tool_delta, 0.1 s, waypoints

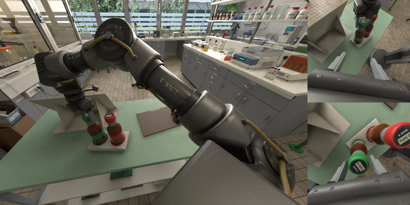R -333 385 361, 0 100 0, 90 0 -44, 65. L -529 273 223, 53 77 36, 56 0 -83, 74. Head -39 38. Camera 616, 0 62 78, 100 0 0

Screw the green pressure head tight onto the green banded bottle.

R500500500500500435500 L500500500501500500500 E502500
